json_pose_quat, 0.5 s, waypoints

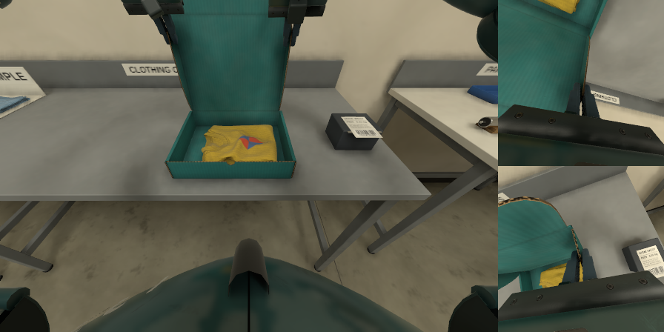R 644 -103 281, 58 -8 -81, -10 -99 2, 7. L 644 196 284, 58 6 -82, -11 99 -1, 6. Base. Head 0 45. Camera 111 0 363, 71 0 -71, 0 -100 0
{"right": {"position": [0.644, -0.103, 0.281], "rotation": [0.026, 0.951, -0.044, 0.304], "gripper": 0.007}, "left": {"position": [0.644, 0.196, 0.284], "rotation": [0.303, -0.054, 0.951, 0.013], "gripper": 0.006}, "base": [0.000, 0.000, 0.000], "head": [-0.001, 0.787]}

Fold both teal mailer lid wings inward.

{"right": {"position": [0.635, -0.102, 0.279], "rotation": [0.025, 0.946, -0.044, 0.319], "gripper": 0.009}, "left": {"position": [0.636, 0.195, 0.283], "rotation": [0.309, -0.053, 0.949, 0.013], "gripper": 0.008}}
